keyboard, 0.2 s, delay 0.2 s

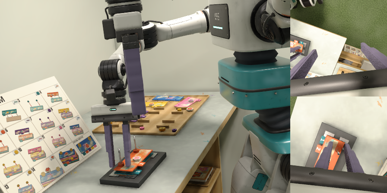R -119 414 971, -3 98 -19, -99 0 15, 34. L -37 172 704, 0 100 0, 8 0 -100, 128. Base. Camera 462, -3 23 97, 99 11 0

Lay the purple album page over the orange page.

R> r35 w4
